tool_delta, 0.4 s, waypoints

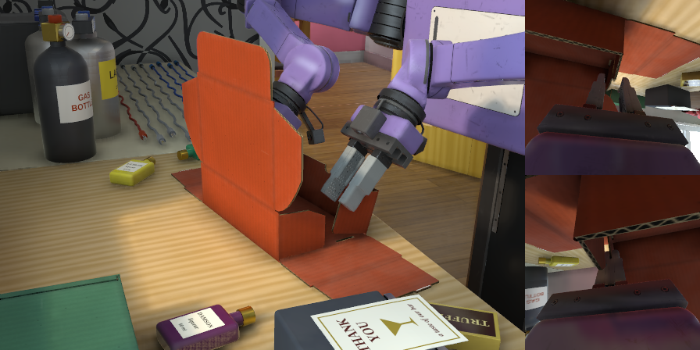R -47 333 913, -62 69 -37, 52 0 -86, 2. L 108 311 738, -57 75 -35, 55 2 -84, 28. Base. Camera 1119, 0 36 93, 100 0 0

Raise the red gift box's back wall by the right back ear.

R508500507500505500498 L501500504497505497472 B500500500
